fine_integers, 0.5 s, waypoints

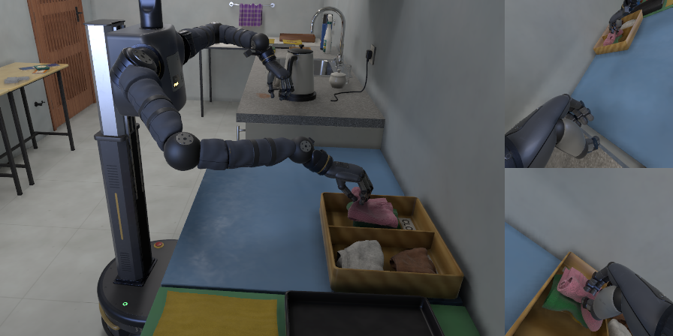R 725 -300 102, 38 1 -93, 93 4 38, 5, tips 15 39 123, 21 59 125, 4 59 125, -13 54 122, -27 56 109. L 447 271 222, 0 0 -100, -86 51 0, 30, tips 15 -24 124, 21 -69 125, 4 -70 125, -13 -70 121, -28 -71 110. Base. Camera 558 -1333 670, -11 89 -43, 99 14 2
72532,-30017,10182,19721,20453,3914,499,1466,3899,12291,2052,5881,12527,361,5915,12486,-1300,5408,12184,-2720,5592,10917,44713,27093,22205,-15558,27253,-48,2974,1496,-2449,12435,2087,-6894,12521,387,-6953,12507,-1266,-6985,12137,-2765,-7120,10952,0,0,0

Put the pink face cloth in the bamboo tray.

72078,-29956,9034,19812,20822,3599,9,1721,5572,11624,2016,4807,12155,396,5398,12287,-1300,5352,12185,-2720,5489,10916,44726,27101,22209,-15558,27254,-49,2956,1514,-2465,12436,2085,-6900,12519,390,-6960,12504,-1264,-6991,12134,-2761,-7138,10953,-20,0,5
